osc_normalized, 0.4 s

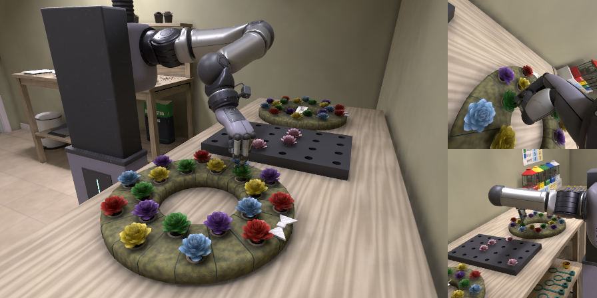R -218 -519 934, 0 0 -100, -59 -81 0, 0, tips 18 37 68, 15 39 104, 5 36 63, -8 33 55. Base. Camera -699 -695 1177, 84 38 -39, 41 -91 1

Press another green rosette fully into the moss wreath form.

[0.004, 0.005, -0.092, 0.000, 0.000, 0.000, 1.00, 0.000, 0.000, 0.000, 0.007, -0.007, 0.000, 0.000, 0.000, 0.000, 0.000, 0.000, 0.000, 0.000, 0.000, 0.000]
